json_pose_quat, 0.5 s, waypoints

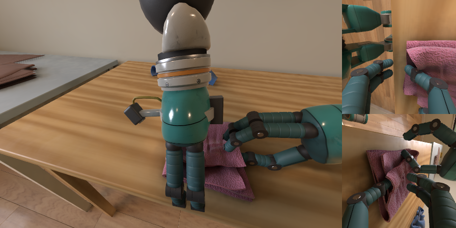R 343 -62 46, 1 81 -58, -1 58 81, 30, tips 0 -24 145, 12 23 146, -12 22 146. L 275 9 30, -31 -20 -93, 95 -4 -31, 22, tips 0 20 146, 12 -19 147, -12 -19 147. Base. Head 14 39. Camera 190 21 230, 75 19 -63, 25 -97 0
{"right": {"position": [0.343, -0.062, 0.046], "rotation": [0.008, 0.000, 0.889, 0.458], "gripper": 0.030, "thumb": [0.000, -0.024, 0.145], "index": [0.012, 0.023, 0.146], "middle": [-0.012, 0.022, 0.146]}, "left": {"position": [0.275, 0.009, 0.030], "rotation": [0.039, -0.696, -0.693, 0.183], "gripper": 0.022, "thumb": [0.000, 0.020, 0.146], "index": [0.012, -0.019, 0.147], "middle": [-0.012, -0.019, 0.147]}, "base": [0.000, 0.000, 0.000], "head": [0.249, 0.681]}

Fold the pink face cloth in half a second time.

{"right": {"position": [0.343, -0.058, 0.047], "gripper": 0.022, "thumb": [0.000, -0.020, 0.145], "index": [0.012, 0.019, 0.146], "middle": [-0.012, 0.018, 0.146]}, "left": {"position": [0.274, 0.009, 0.029], "rotation": [0.040, -0.696, -0.693, 0.184], "gripper": 0.026, "thumb": [0.000, 0.024, 0.147], "index": [0.012, -0.020, 0.147], "middle": [-0.012, -0.021, 0.146]}, "head": [0.233, 0.667]}
